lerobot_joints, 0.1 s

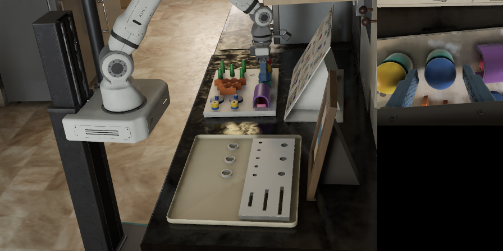R joints -25 31 106 -1 44 20, 530 218 80, 0 -1 -100, 10 -99 1, 60. Torso joints 563. Base. Camera 871 -1664 939, -29 83 -48, 96 27 -11
{"j1.pos": -25.1, "j2.pos": 30.5, "j3.pos": 105.7, "j4.pos": -0.8, "j5.pos": 44.0, "j6.pos": 19.7, "grip.pos": 55, "t1.pos": 563.5, "forward.pos": 0.0, "left.pos": 0.0, "turn_left.pos": 0.0}

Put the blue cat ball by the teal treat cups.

{"j1.pos": -25.0, "j2.pos": 27.2, "j3.pos": 104.3, "j4.pos": -0.7, "j5.pos": 48.6, "j6.pos": 19.5, "grip.pos": 55, "t1.pos": 563.5, "forward.pos": 0.0, "left.pos": 0.0, "turn_left.pos": 0.0}
